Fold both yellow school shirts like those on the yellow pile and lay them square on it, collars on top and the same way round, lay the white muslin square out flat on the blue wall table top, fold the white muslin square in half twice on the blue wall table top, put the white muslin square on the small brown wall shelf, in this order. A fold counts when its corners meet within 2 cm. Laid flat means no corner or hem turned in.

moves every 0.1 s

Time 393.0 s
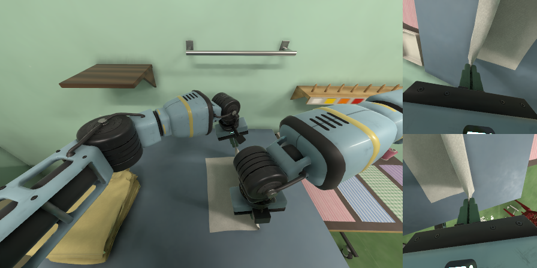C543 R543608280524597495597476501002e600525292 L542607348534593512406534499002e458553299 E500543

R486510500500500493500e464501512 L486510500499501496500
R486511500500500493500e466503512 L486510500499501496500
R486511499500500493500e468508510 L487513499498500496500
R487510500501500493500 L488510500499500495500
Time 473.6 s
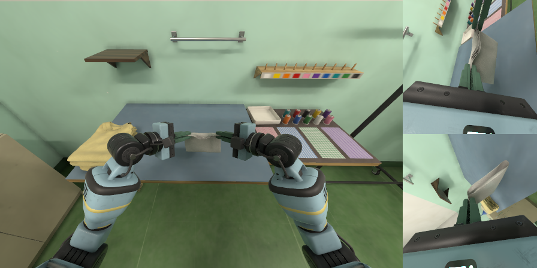C543 R521587341431535564500588452003e588618256 L494585342568535565501588452003e428618256 E500543

hold
hold
hold
hold
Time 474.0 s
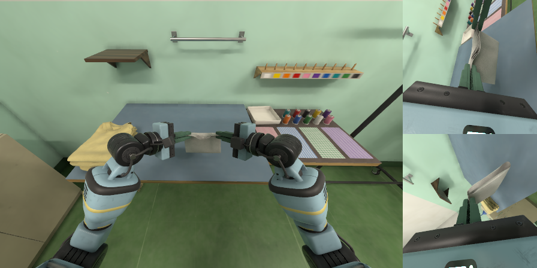C543 R521587341431535564500588452003e588618256 L494586342568535565501588452003e428618256 E500543

hold
R500490505 L499489506
R500479511 L499479512
R500474513 L500475514
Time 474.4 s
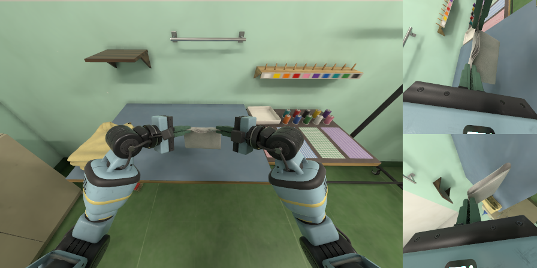C543 R521582344431535564500588452003e587616260 L494580346568535565501588452003e429616260 E500543

R500475513 L500475513
R500474512 L500474512
R500474512 L500473512
R500474511 L500473512
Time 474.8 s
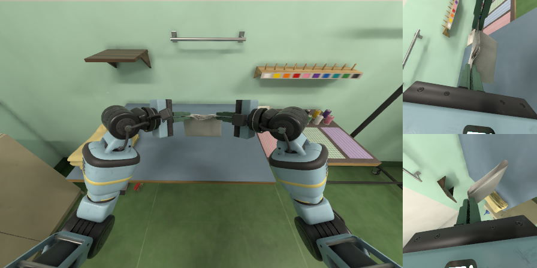C543 R520570350431535564500588452003e585609270 L494568351568535565501588452003e430609270 E500543

R500473511 L500473512
R500472511 L500473511
R500473510 L500473510
R500472509 L500472510
